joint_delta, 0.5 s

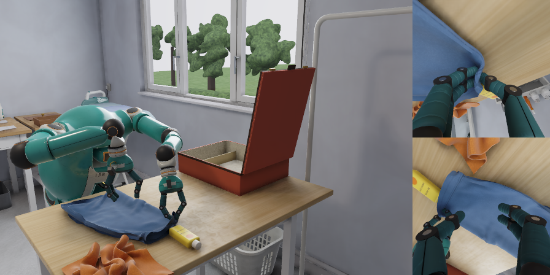R joints 103 73 -53 94 -87 99 16, 566 -263 142, 8 6 -99, -87 -49 -10, 59, tips 0 -38 145, 12 38 147, -12 38 147. L joints 111 16 -62 52 -117 69 94, 677 -133 38, 39 -25 -89, 79 59 18, 0, tips 0 3 144, 12 -13 146, -12 -14 146. Torso joints 357. Base. Camera 1431 -999 624, -56 79 -25, 82 57 -1

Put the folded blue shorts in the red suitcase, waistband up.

R508459478416462499615501t500500500i500500500m500500500 L500500500500500499500500t500476484i500522490m500519492 B500500500
